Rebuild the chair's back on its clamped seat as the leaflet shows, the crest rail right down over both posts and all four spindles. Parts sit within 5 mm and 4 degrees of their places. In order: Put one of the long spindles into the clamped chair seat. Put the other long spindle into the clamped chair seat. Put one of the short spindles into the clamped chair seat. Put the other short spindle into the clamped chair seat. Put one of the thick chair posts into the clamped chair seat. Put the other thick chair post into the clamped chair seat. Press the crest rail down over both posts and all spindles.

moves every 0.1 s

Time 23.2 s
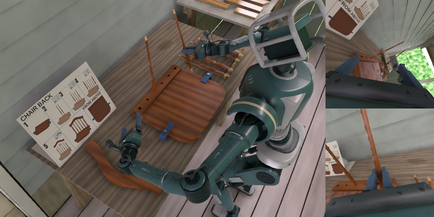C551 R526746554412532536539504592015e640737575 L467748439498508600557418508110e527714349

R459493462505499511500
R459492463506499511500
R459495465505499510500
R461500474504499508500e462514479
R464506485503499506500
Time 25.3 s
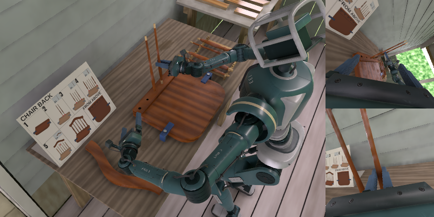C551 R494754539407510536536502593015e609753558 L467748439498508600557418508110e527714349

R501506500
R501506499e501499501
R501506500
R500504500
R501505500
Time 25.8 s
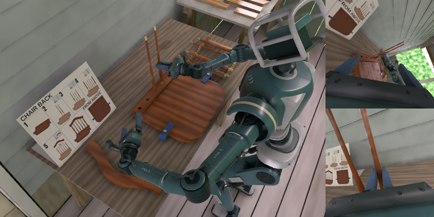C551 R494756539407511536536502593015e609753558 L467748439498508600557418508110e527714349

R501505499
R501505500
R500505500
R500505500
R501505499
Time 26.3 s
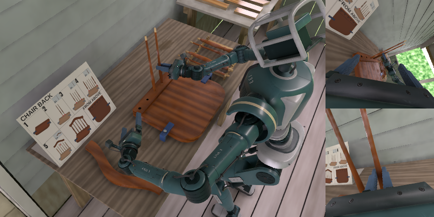C551 R494759539407511536536502593015e610755557 L467748439498508600557418508110e527714349

R501504499
hold
hold
R500503500500500500512
hold
hold
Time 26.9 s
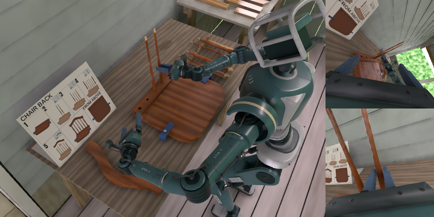C551 R494760539407510536536501593025e610755556 L467748439498508600557418508110e527714349

hold
R503498499500500500514
R509496497
R520493494499500499500
R531489491499500498500e517498511
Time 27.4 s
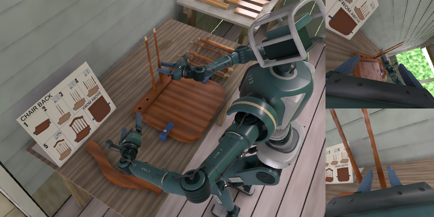C551 R499759537407511536536502593041e613756558 L467748439498508600557418508110e527714349

R537490494498501495500e520494514
R537496502496501491500e521491516
R535502510493502487500e521487517
R533507515492502484500e520484518
R531508517492502483500e519482517
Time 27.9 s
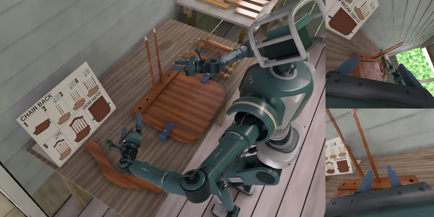C551 R518757539412531536539503592041e624750566 L467748439498508600557418508110e527714349

R532509517492502482500e519481516
R532508516491502482500e520480515
R532508516491502482500e520480514
R532508517491502482500e519480512
R532509517492502482500e520481511
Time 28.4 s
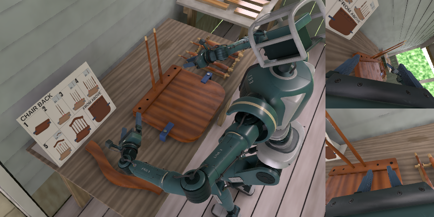C551 R535762548428562531543505590041e634740574 L467748439498508600557418508110e527714349

R531510518492502483500
R528513520492502483500
R526516521491502482500
R525517522491502482500
R525517522491502482500
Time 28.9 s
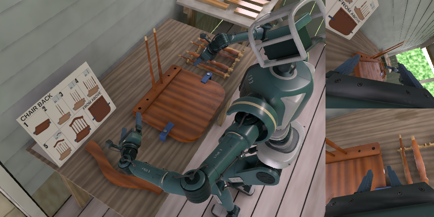C551 R550769558453586522548504588041e643732577 L467748439498508600557418508110e527714349

R524517521492502482500
R524517521492502482500
R524517521492502482500
R524516521492502483500
R523516520492502484500
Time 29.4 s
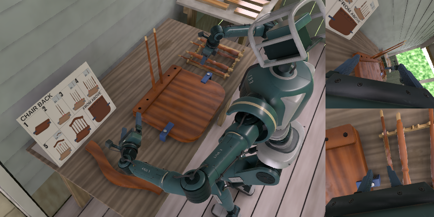C551 R563778569483598508552502586041e645730577 L467748439498508600557418508110e527714349

R519513517494502486500
R513508511496501490500
R507504505497500495500
R503502502499500498500
hold
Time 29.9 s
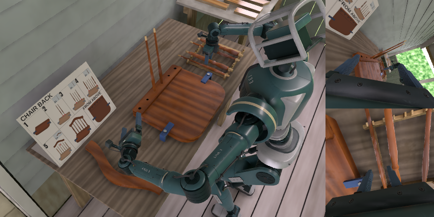C551 R569782574499600500553500585041e645730577 L467748439498508600557418508110e527714349

hold
hold
R499508500
R499517500
R499527500
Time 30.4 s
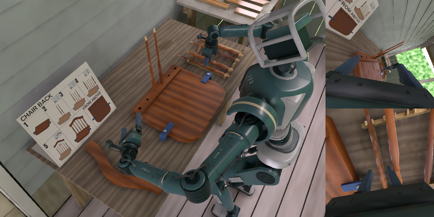C551 R569787575499600501553500585041e644731577 L467748439498508600557418508110e527714349

R500532500
R500527500e499506498
R500518500
R500508501
R500503500
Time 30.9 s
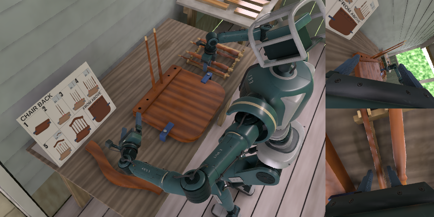C551 R569797575499600501553500585041e644734576 L467748439498508600557418508110e527714349

hold
R500500500500500500460
hold
hold
hold
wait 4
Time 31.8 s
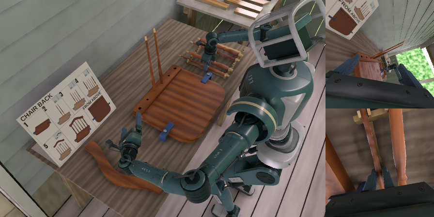C551 R569797575499600501553500585016e644734576 L467748439498508600557418508110e527714349

hold
hold
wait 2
R500493500
R500484500
R499470499
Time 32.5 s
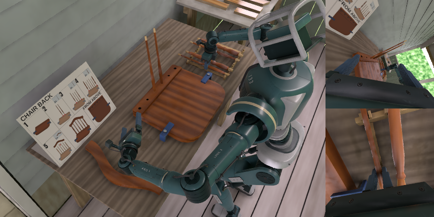C551 R569794575499600501553500585015e644733576 L467748439498508600557418508110e527714349

R497460497501500502500
R491460492503500506500
R484466486504499509500
R478473480506498513500
R473478476508498516500
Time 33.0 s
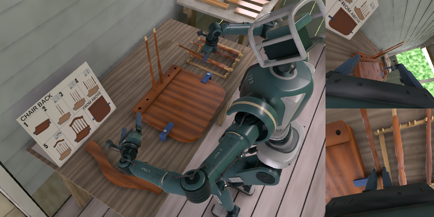C551 R562775569486599507552501585015e644729578 L467748439498508600557418508110e527714349

R472481474508498518500
R472481474508498518500
R472481474508498517500e489503500
R472480474508498517500
R472479474508498518500
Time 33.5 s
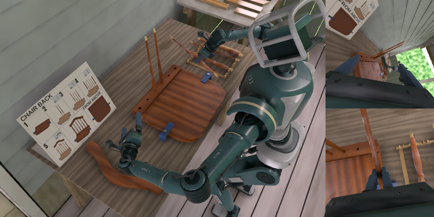C551 R547765555455587521548504588015e638731577 L467748439498508600557418508110e527714349

R472479473508498518500
R473479473508498518500
R473479473509498517500
R471480473508498517500
R468482472508498517500e468511487
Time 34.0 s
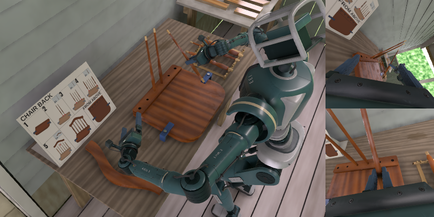C551 R532754541430564531543505590015e625737573 L467748439498508600557418508110e527714349

R464485469508498516500e462511483
R459487467507499515500e458511479
R457490466506499514500
R456491466507498514500
R456492465507498514500e462507470
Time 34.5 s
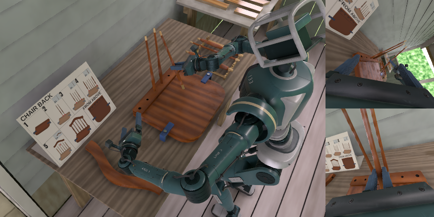C551 R511747524415539536540504592015e603743561 L467748439498508600557418508110e527714349

R456491465507498513500e464504469
R456491466507498513500e467503468
R457493469506498513500e470502467
R460499478505499510500e477500473
R463506488503499507500e482499477
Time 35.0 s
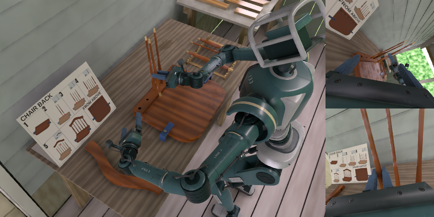C551 R488744507408514536537502593015e586745544 L467748439498508600557418508110e527714349

R466512499
R471516507
R479514509500500500500
R488510507
R495505505
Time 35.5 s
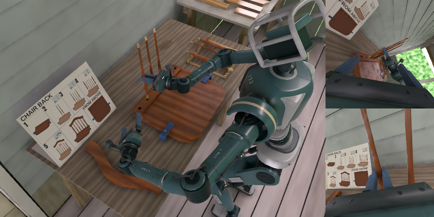C551 R475749508407510536536502593015e582745538 L467748439498508600557418508110e527714349

R498502502
hold
hold
hold
R500502501
R500504501
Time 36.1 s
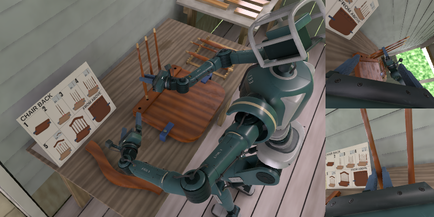C551 R474750509407510536537502593015e582745538 L467748439498508600557418508110e527714349

R500506501
R500506500
R501505500
R501505500
R501505500
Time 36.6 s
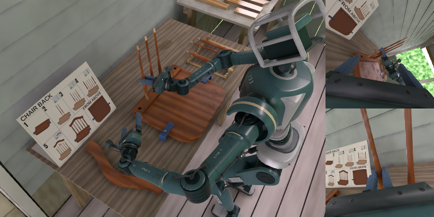C551 R474753509407510536536502593015e583746537 L467748439498508600557418508110e527714349

R500505500
R500505499
R500506499
R501506499
R501505500
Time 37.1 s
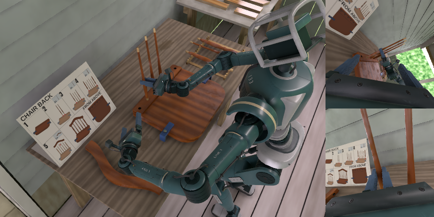C551 R475756509407511536537502593015e583748537 L467748439498508600557418508110e527714349

R501505500e500499501
R500505500
R500505500
R501506500
R501506500
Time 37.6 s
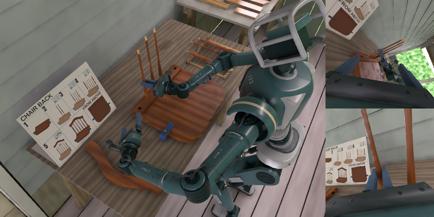C551 R475759509407510536536502593015e584748536 L467748439498508600557418508110e527714349

R500505500
R500503500
hold
hold
R500500500500500500500
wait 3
R500500500500500500512
hold
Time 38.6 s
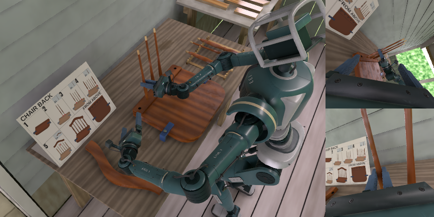C551 R475759509407510536536502593018e584749536 L467748439498508600557418508110e527714349

hold
hold
R502500499500500500514
R508499497
R518496495500500499500
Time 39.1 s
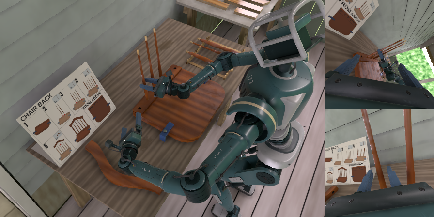C551 R476759508407510536537502593041e584749537 L467748439498508600557418508110e527714349

R530492493499500498500
R539491498498500497500e516503520
R542494511497501493500e521500527
R542499524495501490500e526498532
R542504533494502487500e531496535
